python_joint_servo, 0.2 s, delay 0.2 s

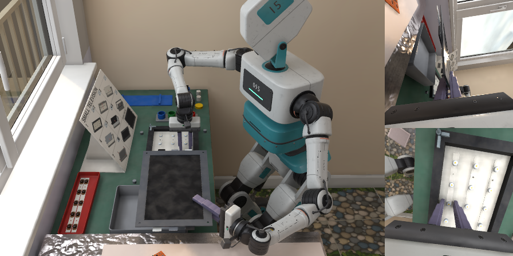R joints 86 41 -97 115 -97 82 11, 392 -145 757, 0 0 -100, 90 -43 0, 29. L joints 25 40 0 69 -55 83 -171, 545 279 897, 34 -94 0, 0 0 100, 7. Torso joints 251. Base. Camera 1020 1228 1949, -35 -73 -58, -90 44 -1
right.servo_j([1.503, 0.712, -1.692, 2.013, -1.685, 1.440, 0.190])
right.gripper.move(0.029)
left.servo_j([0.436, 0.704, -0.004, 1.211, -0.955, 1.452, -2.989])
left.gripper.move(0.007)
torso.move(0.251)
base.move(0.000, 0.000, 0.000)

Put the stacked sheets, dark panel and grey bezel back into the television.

right.servo_j([1.556, 0.735, -1.648, 2.029, -1.616, 1.492, 0.173])
left.servo_j([0.397, 0.688, 0.007, 1.268, -0.948, 1.418, -2.984])
left.gripper.move(0.000)
base.move(0.000, 0.000, -0.001)
